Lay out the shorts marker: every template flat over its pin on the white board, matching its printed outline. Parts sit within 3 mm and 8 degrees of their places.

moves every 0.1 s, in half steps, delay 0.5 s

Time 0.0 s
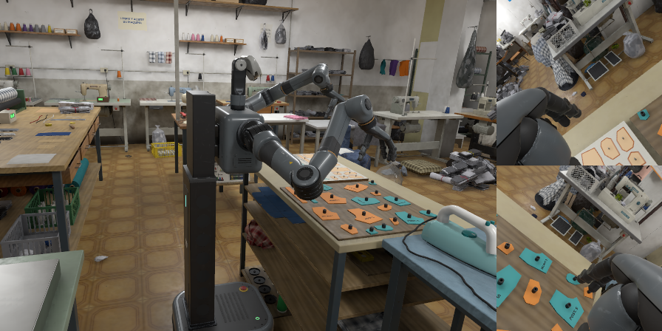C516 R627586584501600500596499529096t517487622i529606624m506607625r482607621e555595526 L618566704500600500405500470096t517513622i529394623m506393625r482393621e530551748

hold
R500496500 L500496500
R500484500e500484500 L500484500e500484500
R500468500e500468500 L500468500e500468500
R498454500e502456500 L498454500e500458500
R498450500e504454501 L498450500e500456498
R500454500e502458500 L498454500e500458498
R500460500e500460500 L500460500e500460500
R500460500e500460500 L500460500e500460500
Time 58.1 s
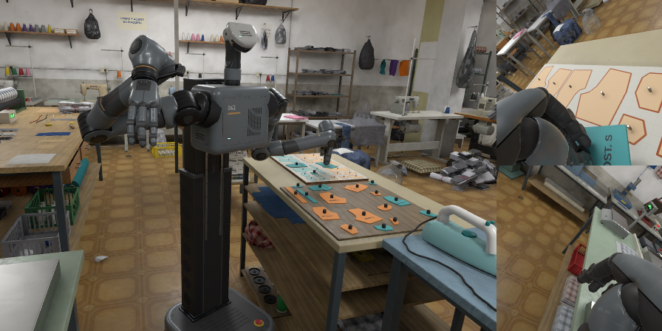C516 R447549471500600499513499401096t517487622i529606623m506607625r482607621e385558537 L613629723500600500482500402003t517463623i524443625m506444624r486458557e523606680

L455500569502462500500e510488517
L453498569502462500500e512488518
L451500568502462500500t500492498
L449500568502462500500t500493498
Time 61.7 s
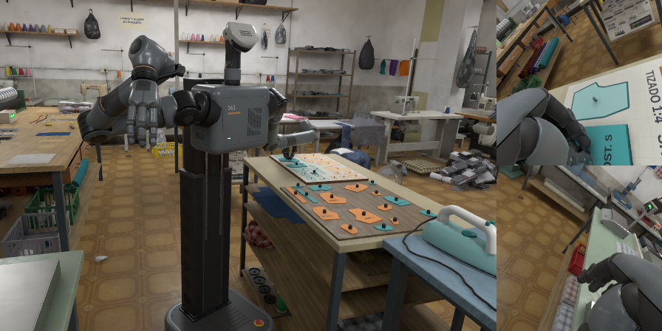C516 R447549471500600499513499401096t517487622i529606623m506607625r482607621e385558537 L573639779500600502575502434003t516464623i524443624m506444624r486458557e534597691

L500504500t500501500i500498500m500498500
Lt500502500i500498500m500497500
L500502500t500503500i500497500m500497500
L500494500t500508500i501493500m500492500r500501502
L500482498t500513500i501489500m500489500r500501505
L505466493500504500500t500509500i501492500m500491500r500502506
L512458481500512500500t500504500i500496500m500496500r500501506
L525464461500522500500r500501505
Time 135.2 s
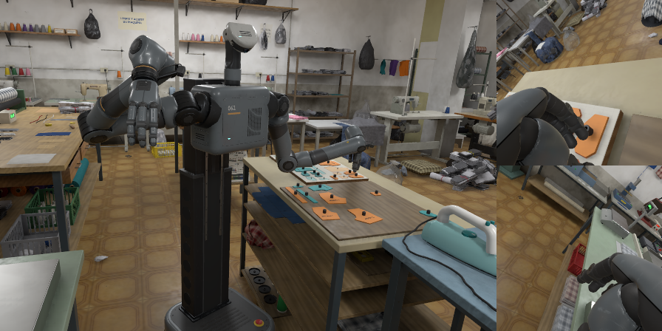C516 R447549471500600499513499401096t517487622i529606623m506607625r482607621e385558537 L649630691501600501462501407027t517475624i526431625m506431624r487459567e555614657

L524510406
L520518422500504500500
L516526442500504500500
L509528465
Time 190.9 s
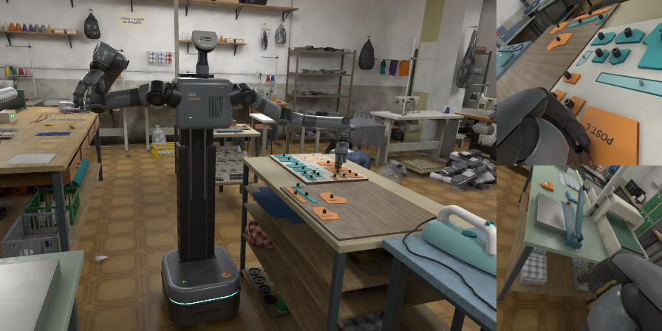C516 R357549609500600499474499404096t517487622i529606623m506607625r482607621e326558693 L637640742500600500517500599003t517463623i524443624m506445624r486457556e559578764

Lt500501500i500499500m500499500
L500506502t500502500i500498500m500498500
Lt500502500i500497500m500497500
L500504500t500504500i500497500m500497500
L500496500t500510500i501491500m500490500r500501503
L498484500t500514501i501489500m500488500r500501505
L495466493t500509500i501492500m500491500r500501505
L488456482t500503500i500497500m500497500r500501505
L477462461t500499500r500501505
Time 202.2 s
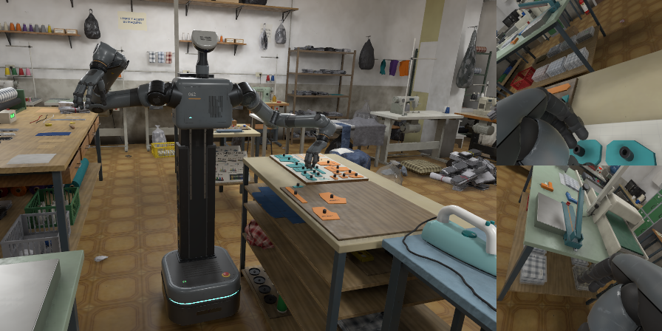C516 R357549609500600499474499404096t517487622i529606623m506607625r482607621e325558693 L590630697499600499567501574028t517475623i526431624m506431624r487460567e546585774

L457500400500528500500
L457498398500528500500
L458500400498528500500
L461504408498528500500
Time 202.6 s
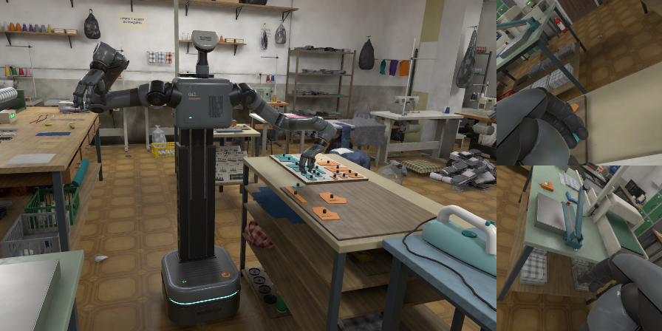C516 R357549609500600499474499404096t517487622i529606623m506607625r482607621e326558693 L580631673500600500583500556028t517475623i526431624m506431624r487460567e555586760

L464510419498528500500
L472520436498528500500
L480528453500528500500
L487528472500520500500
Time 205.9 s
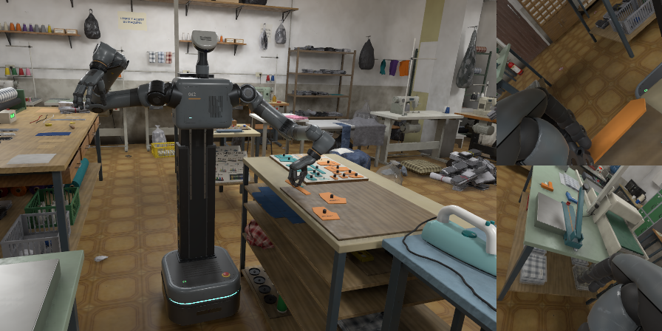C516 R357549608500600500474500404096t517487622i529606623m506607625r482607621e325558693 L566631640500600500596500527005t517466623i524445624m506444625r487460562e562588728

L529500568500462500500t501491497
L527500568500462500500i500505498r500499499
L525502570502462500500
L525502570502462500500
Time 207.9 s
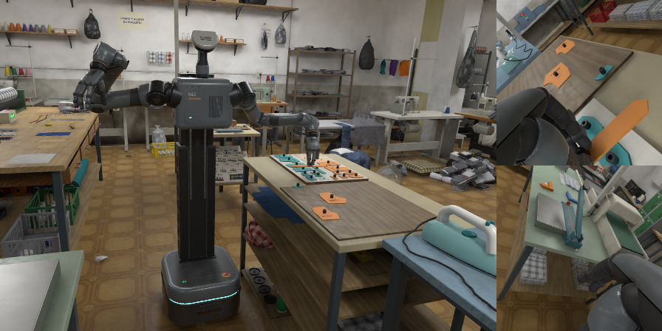C516 R357549609500600499474499404096t517487622i529606623m506607625r482607621e325558693 L592629715500600500485500599004t517466623i524446624m506445624r486457557e517586791

L511500574502462500500e454528478
L509500572500462500500t501492497e458524480
L507502571500462500500t501491497i500504499e463510489
L507500573502462500500m500505498
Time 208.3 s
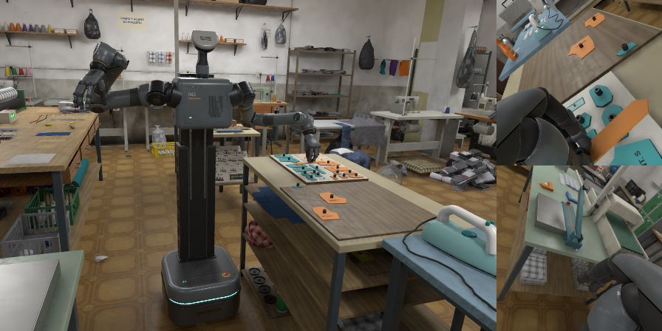C516 R357549609500600499474499404096t517487622i529606623m506607625r482607621e325558693 L595629732500600499454501589004t517466623i524445624m506445624r486457557e505589790

L507500573502460500500i500505499
L507500573502460500500
L505500573500462500500
L503500573500462500500
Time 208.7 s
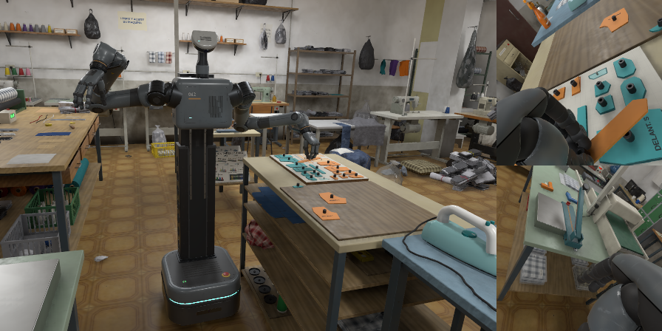C516 R357549609500600499474499404096t517487622i529606623m506607625r482607621e325558693 L597629746500600499433501574004t517465623i524445624m506445624r486457557e496593787

L503500573502462500500
L503502573502462500500
L501500573500462500500
L499500566500462500500
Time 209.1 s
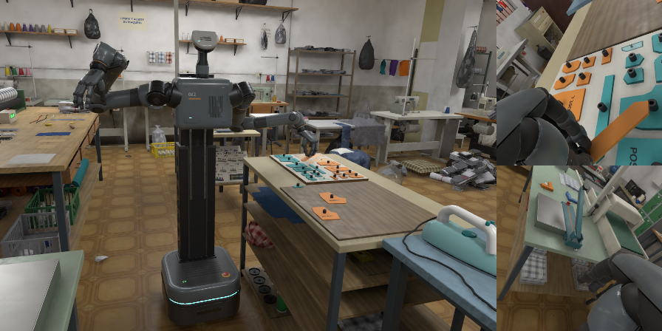C516 R357549609500600499474499404096t517487622i529606623m506607625r482607621e325558693 L598629762500600500414500552003t517465623i524445625m506445625r486457557e490593786

L500502561502462500500
L500514546502462500500
L500528532502462500500
L500530518500472500500
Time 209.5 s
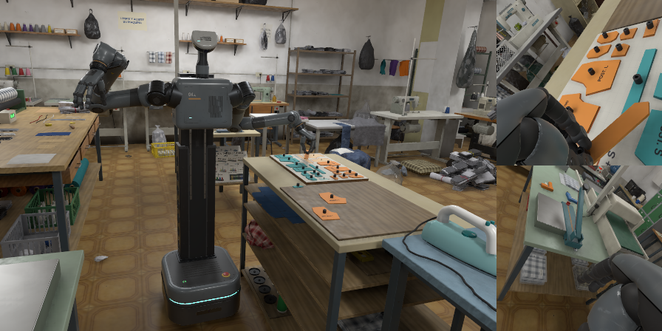C516 R357549609500600499474499404096t517487622i529606623m506607625r482607621e325558693 L599629778500600500403500526003t517465623i524445625m506445625r486457557e487594785

L499522510500484500500
L499512504
hold
L500500498502500500500
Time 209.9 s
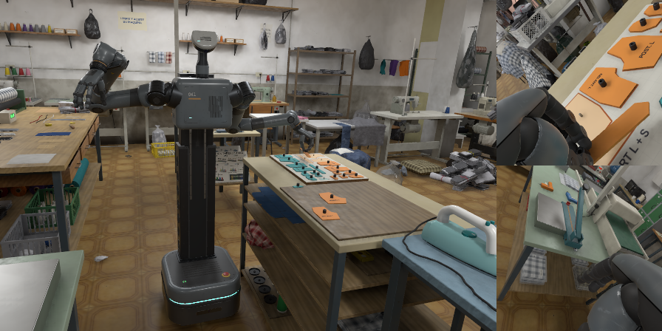C516 R357549609500600499474499404096t517487622i529606623m506607625r482607621e326558693 L598631790500600500400500497003t517465623i524445625m506445625r486457557e486597781

hold
hold
L500500500500500498500
L500502500499496492500e486500496
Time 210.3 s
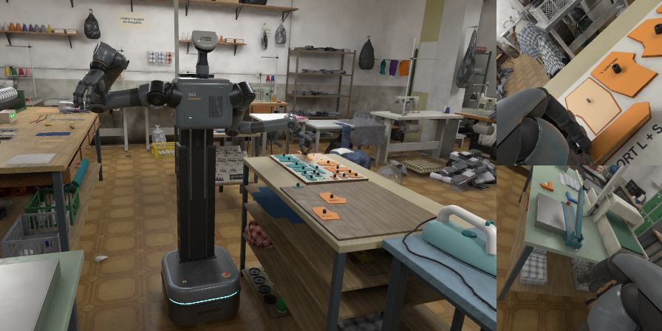C516 R357549609500600499474499404096t517487622i529606623m506607625r482607621e326558693 L598635792500600500401500486003t517465623i524445625m506445625r486457557e486598779

L500506500498494488500e478496497
L500508500497496490500e482494500
L500510500e492494503
L500512500e498496504
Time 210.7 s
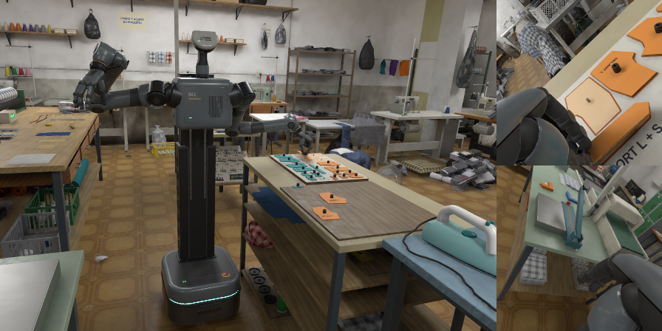C516 R357549609500600499474499404096t517487622i529606623m506607625r482607621e326558693 L598635792500600500401500486003t517465623i524445625m506445625r486457557e486599779

L502512500e498496504
L500512500e499496504
L500510500e499496504
L500510500e499496504
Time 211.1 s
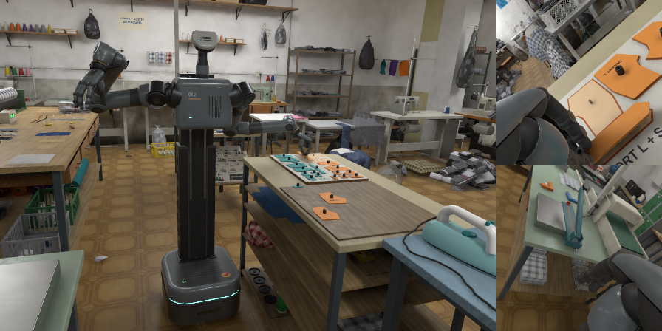C516 R357549609500600499474499404096t517487622i529606623m506607625r482607621e325558693 L598636792507600499402506483003t517465623i524445625m506445625r486457557e482598779

L500508500e499496504
hold
hold
L500504500t500495499i500503499m500503499e499496504
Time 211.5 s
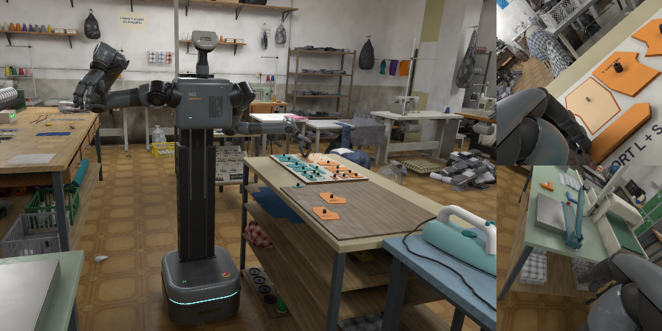C516 R357549609500600499474499404096t517487622i529606623m506607625r482607621e325558693 L599639792507600499402506483003t517465623i524445625m506445625r486457557e482597780

Lt500499500i500501500m500501500e499490510
Lt500501500i500499500m500499500
Lt500501500i500498500m500499500
Lt500502500i500498500m500498500
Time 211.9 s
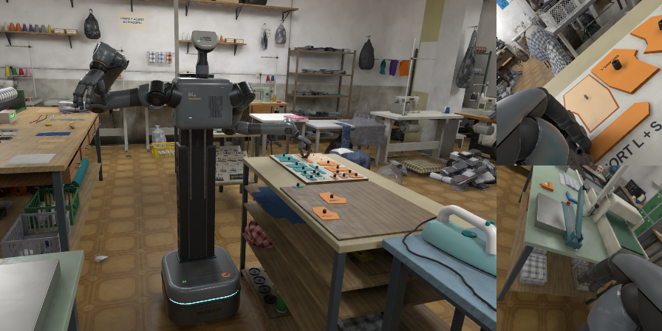C516 R357549609500600499474499404096t517487622i529606623m506607625r482607621e325558693 L599640792507600499402507483003t517465623i524445625m506445624r486457557e482596780

L500502500t500502500i500497500m500497500
L500492500t500506500i501491500m500490500r500501502
L500482498t500509500i501490499m500486500r500501505
L503466492500504500500t500507500i501489499r500501505
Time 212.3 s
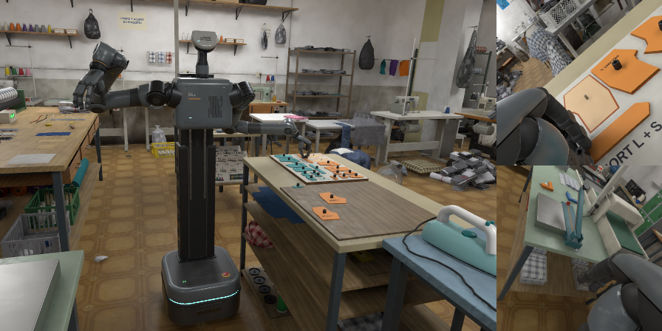C516 R357549609500600499474499404096t517487622i529606623m506607625r482607621e325558693 L599640792507600499402507483006t517466623i524444625m506444625r486457557e482595782

L506458483502510500500t500503500i501494500m500495500r500501505
L515462460502520500500r500501505
L522474438502526500500m500501500r500501504
L525488418502530502500i500501500r500501503
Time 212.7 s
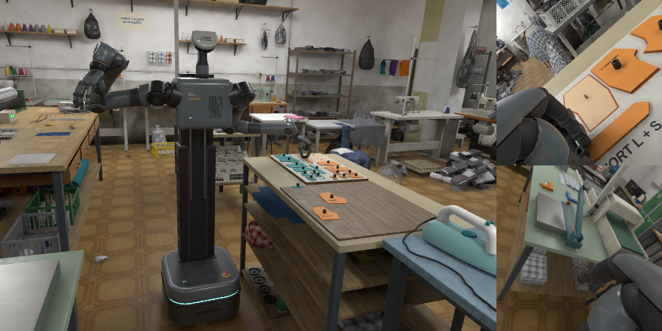C516 R357549609500600499474499404096t517487622i529606623m506607625r482607621e325558693 L599639792507600499402506483015t517470623i525439625m506438624r487458558e482595782

L526498405502530502500
L524500396500530500500
L520500396500530500500
L514498395502530502500
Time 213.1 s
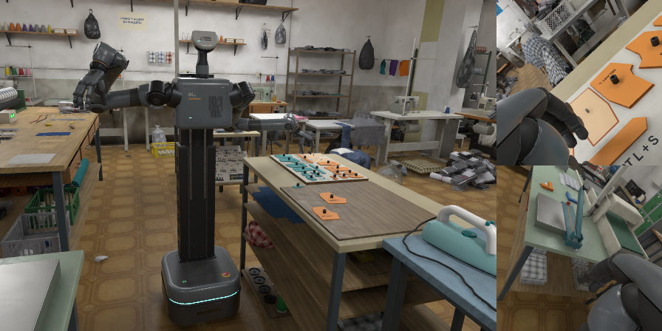C516 R357549609500600499474499404096t517487622i529606623m506607625r482607621e325558693 L601631783506600500400506496028t517475623i526431625m506431624r487459565e484592786

L510498394502530502500
L503500396500530500500
L497500395500530500500
L491500396500530502500
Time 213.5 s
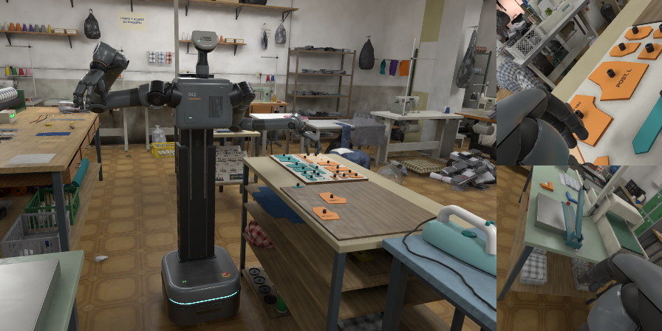C516 R357549609500600499474499404096t517487622i529606623m506607625r482607621e325558693 L606631765505600499401505516027t517475623i525431625m506431624r487460566e493593786

L487498396500530502500
L481500397500530502500
L475500398500532500500
L469500399500532500500
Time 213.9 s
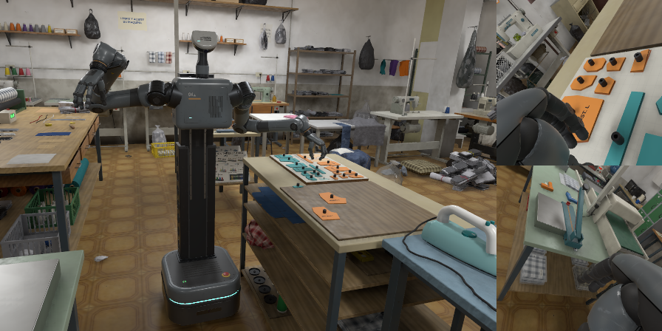C516 R357549609500600499474499404096t517487622i529606623m506607625r482607621e325558693 L607631742504600500407504538027t517475623i525432625m506431624r487460566e502595785

L464498403502530502500
L458498404502530502500
L454498405500530502500
L449500411500530502500
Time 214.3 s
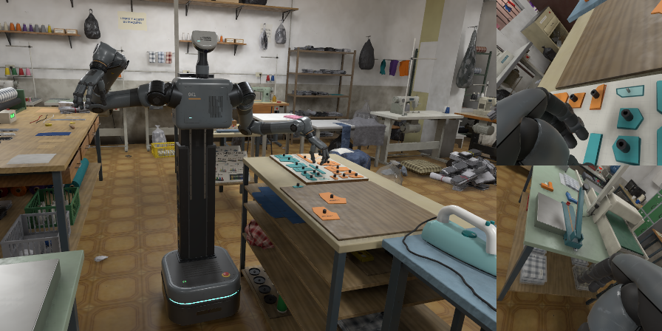C516 R357549609500600499474499404096t517487622i529606623m506607625r482607621e325558693 L604631719503600500418503558027t517475623i525432625m506431624r487460566e510597782

L445500412500530502500
L441500414498530502500
L436500417498530502500
L439504426500530502500
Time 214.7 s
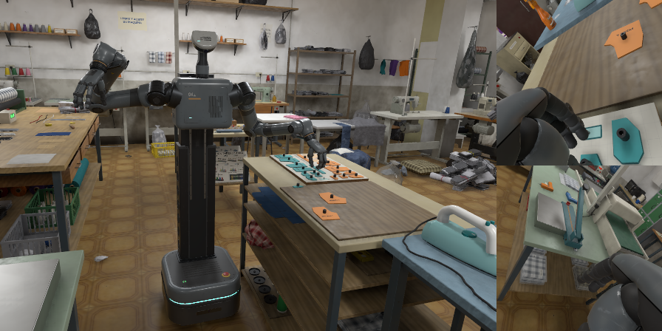C516 R357549609500600499474499404096t517487622i529606623m506607625r482607621e325558693 L596631698502600501434501575027t517475623i525432625m506431624r487460566e518599778

L444510436500530502500
L454522452500530502500
L466530465500528502500
L480528479498520500500
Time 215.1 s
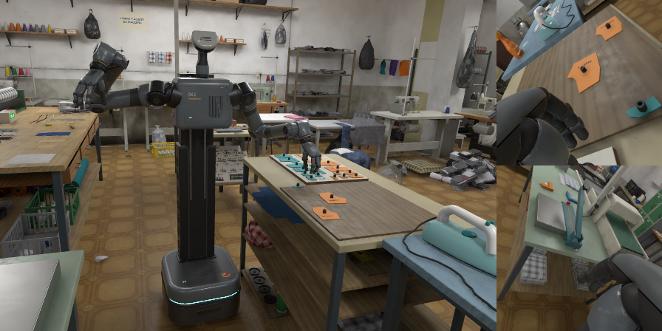C516 R357549609500600499474499404096t517487622i529606623m506607625r482607621e325558693 L582631677501600500455501589027t517475623i525432625m506431624r487460566e525601773

L489522491498512500500
L496512498500506502500
hold
hold
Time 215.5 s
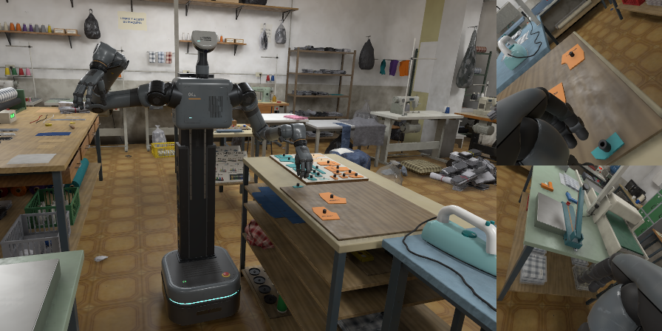C516 R357549609500600499474499404096t517487622i529606623m506607625r482607621e325558693 L572634667500600501473500596027t517475623i525432625m506431624r487460566e530601769

L500500500
Lt500498500i500503500m500502500
L500508498t500496500i500505500m500505500
L502518496
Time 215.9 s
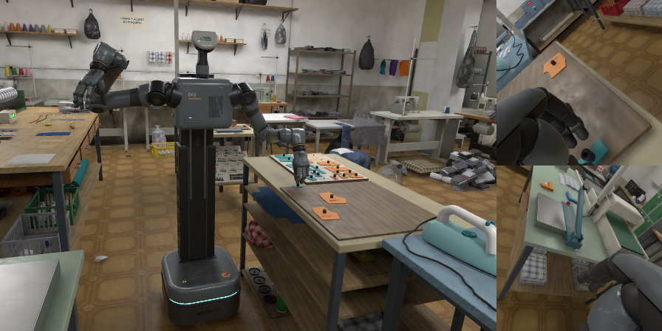C516 R357549609500600499474499404096t517487622i529606623m506607625r482607621e325558693 L570638665500600500481500598027t517475623i525432625m506431624r487460566e530601769

L502520498t500496500i500505500m500505500
L500514500t500497500i500505500m500505500
L500508500t500497500i500505500m500505500
Lt500497500i500505500m500505500
Lt500496500i500505500m500505500
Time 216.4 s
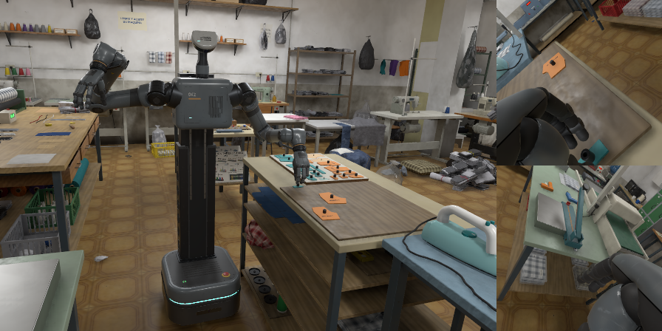C516 R357549609500600499474499404096t517487622i529606623m506607625r482607621e325558693 L570639664500600500481500598022t517473623i525435625m506434624r487460566e530602768

Lt500496500i499505500m500505500
Lt500496500i499506500m500505500
Lt500499500i500502500m500501500
Lt501495499i500503499m500501499
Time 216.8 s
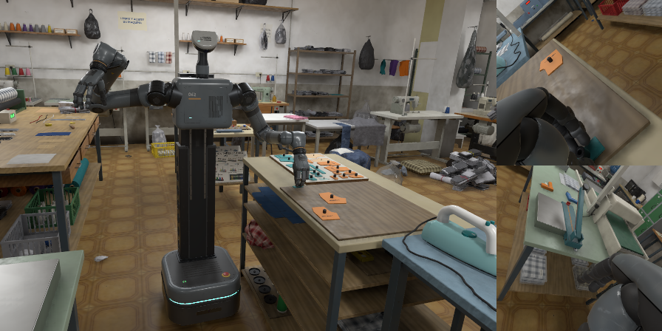C516 R357549609500600499474499404096t517487622i529606623m506607625r482607621e325558693 L571642664500600500481500598012t517469623i525440625m506440624r487460566e530602768

L500500500t501491497i500504498m500503498r500500497
L500490500t501488496i500505497m500504497
L500476502t501490497r500500497
L505462505t501490497i500506498m500506498r500500497
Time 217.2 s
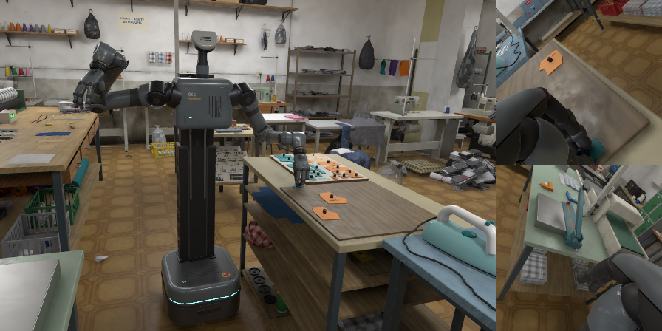C516 R357549609500600499474499404096t517487622i529606623m506607625r482607621e325558693 L570642664500600500481500598006t516467624i524445626m506444625r487460566e530602768

L513454510500502500500r500500497
L529456522500504500500t500494499i500505499m500505499
L547466538500504500500r500500497
L566478553500506500500m500504498
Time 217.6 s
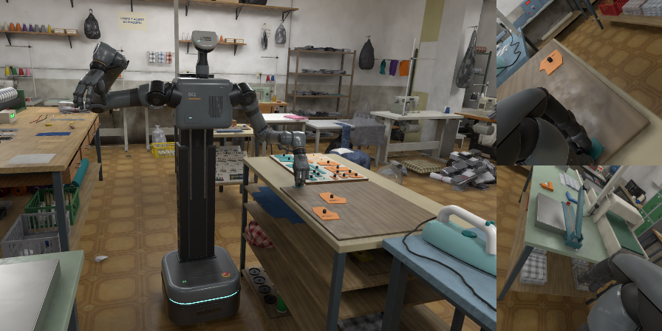C516 R357549609500600499474499404096t517487622i529606623m506607625r482607621e325558693 L570640664500600500481500598004t517465623i524445625m506444624r487460564e530602768

L578488565500506500500i500504499r500499498
L586494568500506500500t500492498r500499498
L584500567500504500500t500491497m500504498
L579504563500504500500t500490497i500505498m500505498r500499499
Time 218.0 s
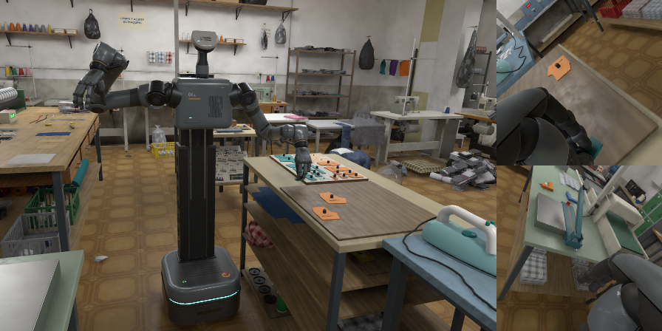C516 R357549608500600499474499404096t517487622i529606623m506607625r482607621e325558693 L575631667500600500483500598004t517465623i524446625m506445625r487460561e534598771

L569510557500504500500t500489497i500506498r500499499
L555520543500506498500t500490497
L538528531r500499499
L522528519502504500500m500506497
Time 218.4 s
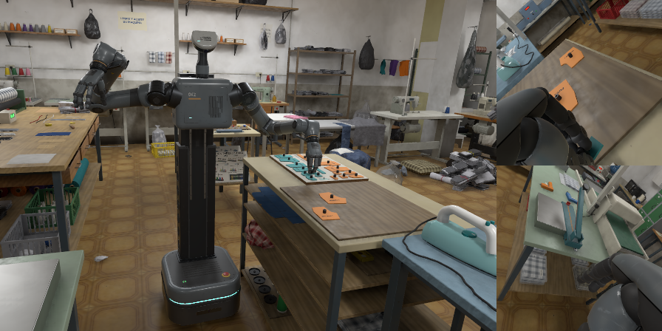C516 R357549609500600499474499404096t517487622i529606623m506607625r482607621e325558693 L592629681500600500487500599004t517465624i524446625m506445625r487459558e537592775

L511522509t500492497i500505498m500505497
L504512502t500494498i500504498m500504498
hold
L500500500t500493498
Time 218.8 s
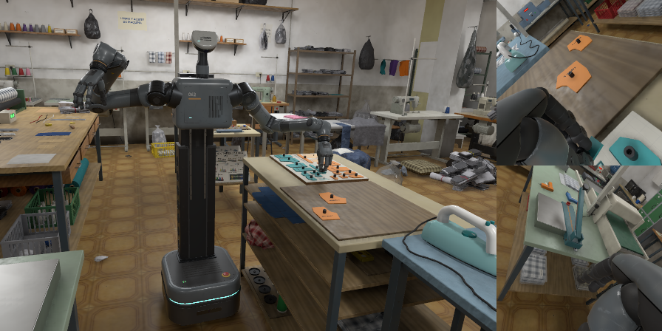C516 R357549609500600499474499404096t517487622i529606623m506607625r482607621e326558693 L605632692500600500491500600003t517465624i524445625m506445625r487458557e539591775

hold
L500500500498502500500
L500500498498514500500
L500500498500526500500
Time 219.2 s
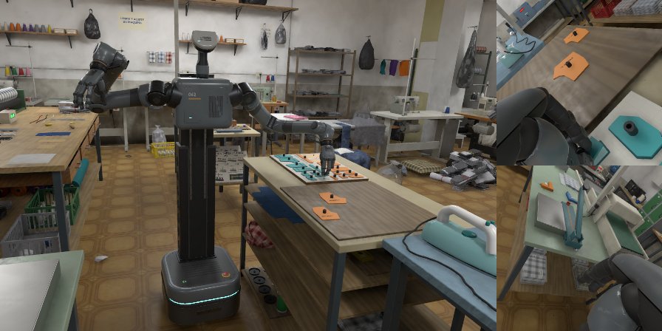C516 R357549609500600499474499404096t517487622i529606623m506607625r482607621e325558693 L608636694500600500492500600004t517466623i524446625m506445624r486457556e540591774

L500500498500530500500
L500502498500530500500
L502504498500520500500
L500508500
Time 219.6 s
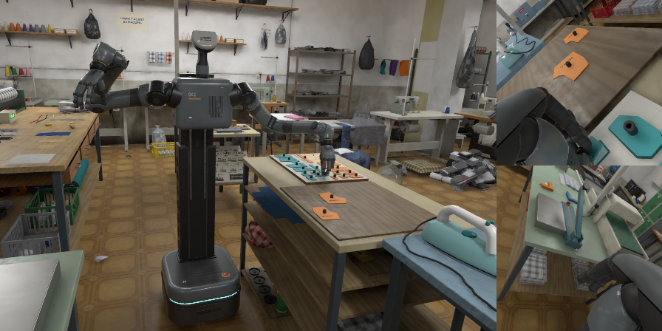C516 R357549609500600499474499404096t517487622i529606623m506607625r482607621e325558693 L608636694500600500494500600004t517466623i524446625m506445625r486457556e540591774

L498512500
L500512500
L500512500
L500512500
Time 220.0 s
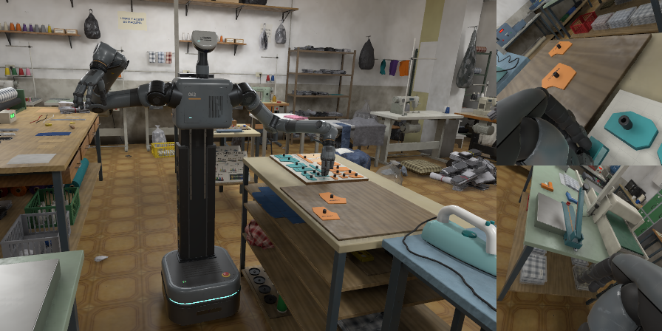C516 R357549609500600499474499404096t517487622i529606623m506607625r482607621e325558693 L608636694500600500515500599004t517466623i524446625m506445625r486457556e545589771

L500508500
hold
hold
L500502500t500495499i500502500m500503499
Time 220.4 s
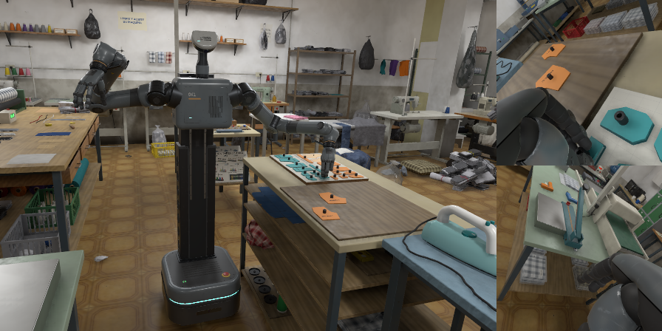C516 R357549609500600499474499404096t517487622i529606623m506607625r482607621e325558693 L608639694500600500516500599004t517466623i524446625m506445625r486457556e545590771

L500504500t500498500i500501500m500501500
Lt500501500i500499500m500499500
Lt500501500m500498500
Lt500502500i500498500m500497500
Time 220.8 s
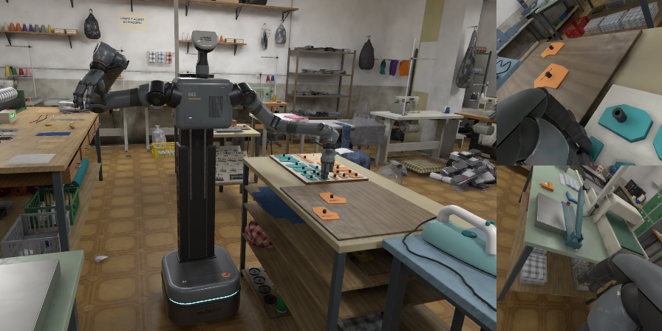C516 R357549609500600499474499404096t517487622i529606623m506607625r482607621e325558693 L608640694500600500516500599004t517466623i524446625m506445625r486457556e544590771

L500500500t500502500i500497500m500497500
L500492502t500506500i501491500m500491500r500501502
L500480500t500508500i501485500m500487500r500501505
L499466490500498500500t500506500i501488500m500490500r500501505
L497458477500496500500i501494500m500495500r500501505
